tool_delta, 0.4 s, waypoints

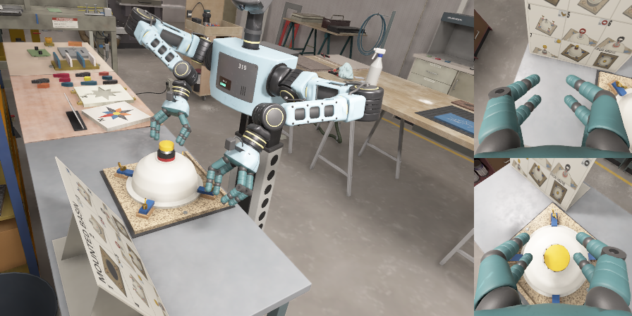R -156 501 948, -14 77 -62, -98 0 22, 68, tips 18 -42 131, 19 42 131, -19 42 131, -19 -42 131. L 25 480 650, -42 79 -45, -73 0 69, 38, tips 18 27 131, 19 -27 131, -19 -27 131, -19 27 130. Base. Camera 712, 7 50 86, 99 -13 0

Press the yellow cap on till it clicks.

R488508516500500500501t500500500i500500500m500500500r500500500 L500500501500500500499t500500500i500500500m500500500r500500500
